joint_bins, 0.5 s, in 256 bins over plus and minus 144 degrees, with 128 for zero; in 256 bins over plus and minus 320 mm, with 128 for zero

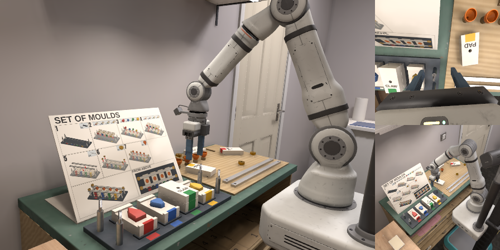R joints -13 18 122 1 40 3, 475 95 1002, 0 1 -100, 16 -99 -1, 67. Torso joints 545. Base. Camera -123 848 1286, 64 -75 -18, -75 -66 6

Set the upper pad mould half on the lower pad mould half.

139 136 124 128 124 113 155 128 128 128 128
